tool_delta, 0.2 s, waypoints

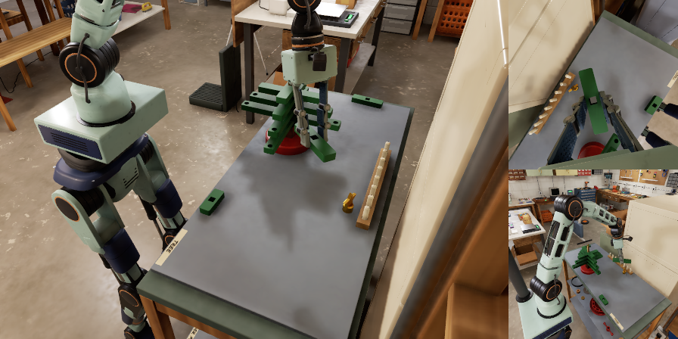R 125 475 686, 12 96 -26, -92 1 -39, 29. Base. Camera 707, -1 64 77, 100 1 0

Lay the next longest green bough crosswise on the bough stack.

R458490467504499484492 B500500500
